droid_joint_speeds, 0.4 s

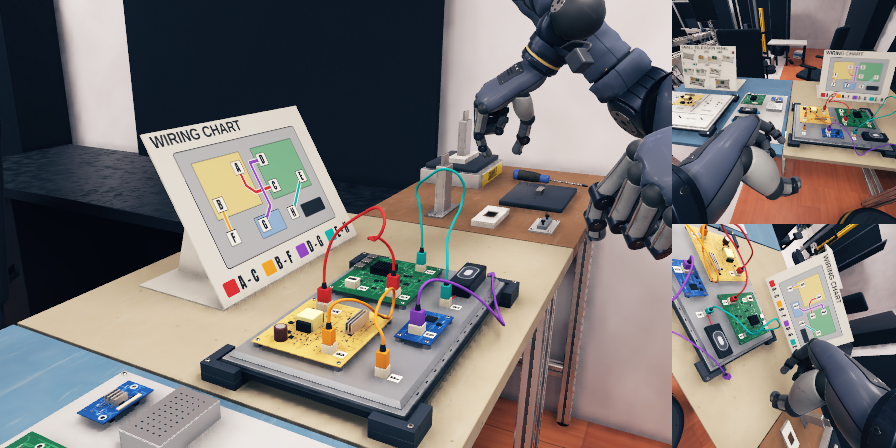R joints 137 21 -107 119 103 -95 95, 393 -93 240, -19 -29 -94, 96 -24 -12, 18, tips 15 24 124, 15 69 126, 7 44 74, -10 40 66, -22 39 59. L joints 107 86 -85 90 126 -75 7, 476 406 272, -12 -57 -81, -98 21 -1, 37, tips 15 -11 124, 15 -83 126, 7 -44 74, -10 -41 66, -22 -40 59. Torso joints 635. Camera 774 829 425, -12 -94 -31, -99 13 0

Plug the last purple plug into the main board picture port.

[-0.37, -0.17, -0.29, 0.22, -0.45, 0.27, 0.45, 0.87, 0.000, -0.001, 0.000, 0.000, -0.006, 0.000, 0.000, 0.000, 0.000, 0.000, 0.000, 0.004, 0.000, 0.000, 0.000, 0.00, 0.00, 0.00, 0.00, 0.00, 0.00, 0.00, 0.61, 0.000, 0.000, 0.000, 0.000, 0.000, 0.000, 0.000, 0.000, 0.000, 0.000, 0.000, 0.000, 0.000, 0.000, 0.000, 0.001]
